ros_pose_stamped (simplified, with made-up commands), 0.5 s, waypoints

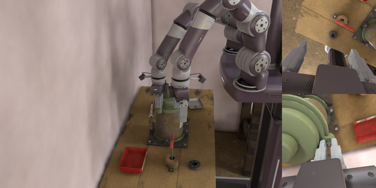R 446 93 968, 0 0 -100, 22 98 0, 12. L 346 320 1073, -1 0 -100, 21 -98 0, 94. Base. Camera 355 1351 1728, 12 -87 -48, -99 -11 -5
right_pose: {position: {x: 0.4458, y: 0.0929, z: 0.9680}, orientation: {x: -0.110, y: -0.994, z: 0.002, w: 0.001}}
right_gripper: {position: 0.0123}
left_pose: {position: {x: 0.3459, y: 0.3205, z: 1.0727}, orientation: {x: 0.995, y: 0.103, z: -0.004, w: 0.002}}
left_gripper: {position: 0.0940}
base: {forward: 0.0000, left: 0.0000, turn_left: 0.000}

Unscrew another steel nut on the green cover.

right_pose: {position: {x: 0.4447, y: 0.0927, z: 0.9679}, orientation: {x: 0.212, y: -0.977, z: 0.001, w: 0.002}}
right_gripper: {position: 0.0004}
left_pose: {position: {x: 0.3458, y: 0.3202, z: 1.0728}, orientation: {x: 0.995, y: 0.103, z: -0.004, w: 0.002}}
base: {forward: 0.0001, left: -0.0001, turn_left: 0.000}
